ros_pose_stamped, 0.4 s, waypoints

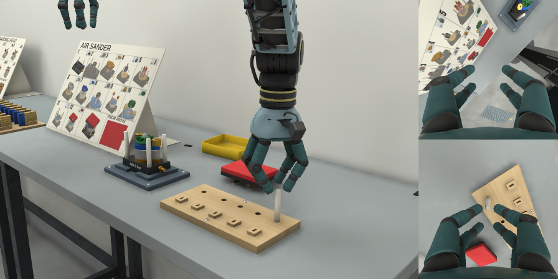R 386 -403 962, -1 0 -100, -87 50 1, 18, tips 19 -17 131, 19 17 131, -19 17 131, -19 -16 131. L 373 189 1214, 0 0 -100, -79 -61 0, 44, tips 19 30 131, 19 -30 131, -19 -31 131, -19 30 131. Base. Camera -198 -835 1258, 67 68 -29, 71 -70 -1
right_pose: {position: {x: 0.3855, y: -0.4031, z: 0.9622}, orientation: {x: 0.500, y: -0.866, z: -0.003, w: 0.001}}
right_gripper: {position: 0.0176}
right_thumb: {thumb_x: 0.0189, thumb_y: -0.0169, thumb_z: 0.1310}
right_index: {index_x: 0.0186, index_y: 0.0169, index_z: 0.1310}
right_middle: {middle_x: -0.0186, middle_y: 0.0170, middle_z: 0.1313}
right_ring: {ring_x: -0.0186, ring_y: -0.0162, ring_z: 0.1311}
left_pose: {position: {x: 0.3726, y: 0.1890, z: 1.2138}, orientation: {x: -0.897, y: 0.442, z: 0.000, w: 0.001}}
left_gripper: {position: 0.0445}
left_thumb: {thumb_x: 0.0186, thumb_y: 0.0303, thumb_z: 0.1309}
left_index: {index_x: 0.0186, index_y: -0.0304, index_z: 0.1312}
left_middle: {middle_x: -0.0186, middle_y: -0.0308, middle_z: 0.1314}
left_ring: {ring_x: -0.0186, ring_y: 0.0302, ring_z: 0.1311}
base: {forward: 0.0000, left: 0.0000, turn_left: 0.000}

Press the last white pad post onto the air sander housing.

right_pose: {position: {x: 0.3853, y: -0.4038, z: 0.9535}, orientation: {x: 0.501, y: -0.865, z: -0.003, w: 0.001}}
right_gripper: {position: 0.0159}
right_thumb: {thumb_x: 0.0190, thumb_y: -0.0144, thumb_z: 0.1310}
right_index: {index_x: 0.0186, index_y: 0.0144, index_z: 0.1310}
right_middle: {middle_x: -0.0186, middle_y: 0.0145, middle_z: 0.1312}
right_ring: {ring_x: -0.0186, ring_y: -0.0137, ring_z: 0.1311}
left_pose: {position: {x: 0.3728, y: 0.1896, z: 1.2132}, orientation: {x: -0.897, y: 0.442, z: -0.002, w: -0.001}}
left_gripper: {position: 0.0440}
left_thumb: {thumb_x: 0.0186, thumb_y: 0.0296, thumb_z: 0.1309}
left_index: {index_x: 0.0186, index_y: -0.0303, index_z: 0.1313}
left_middle: {middle_x: -0.0186, middle_y: -0.0311, middle_z: 0.1313}
left_ring: {ring_x: -0.0186, ring_y: 0.0301, ring_z: 0.1312}
base: {forward: 0.0002, left: -0.0002, turn_left: 0.000}
